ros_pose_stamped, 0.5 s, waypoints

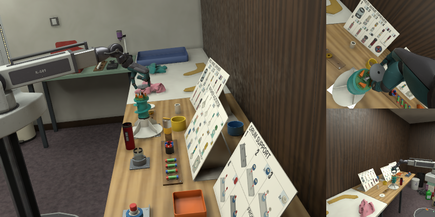R 539 460 1026, 0 1 -100, 87 50 1, 29, tips 15 12 122, 15 79 123, 7 32 70, -8 28 65, -17 31 57. Base. Camera 1253 -1065 1555, -35 86 -37, 94 33 -10
pose: {position: {x: 0.5390, y: 0.4599, z: 1.0255}, orientation: {x: -0.500, y: -0.866, z: -0.005, w: 0.001}}
gripper: {position: 0.0290}
thumb: {thumb_x: 0.0150, thumb_y: 0.0115, thumb_z: 0.1224}
index: {index_x: 0.0146, index_y: 0.0791, index_z: 0.1227}
middle: {middle_x: 0.0069, middle_y: 0.0321, middle_z: 0.0702}
ring: {ring_x: -0.0081, ring_y: 0.0283, ring_z: 0.0647}
little: {little_x: -0.0170, little_y: 0.0310, little_z: 0.0569}
base: {forward: 0.0000, left: 0.0000, turn_left: 0.000}

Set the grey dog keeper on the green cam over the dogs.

pose: {position: {x: 0.5269, y: 0.4606, z: 1.0230}, orientation: {x: -0.496, y: -0.868, z: 0.000, w: 0.004}}
gripper: {position: 0.0141}
thumb: {thumb_x: 0.0151, thumb_y: 0.0207, thumb_z: 0.1211}
index: {index_x: 0.0158, index_y: 0.0669, index_z: 0.1219}
middle: {middle_x: 0.0069, middle_y: 0.0321, middle_z: 0.0708}
ring: {ring_x: -0.0086, ring_y: 0.0284, ring_z: 0.0632}
little: {little_x: -0.0163, little_y: 0.0305, little_z: 0.0582}
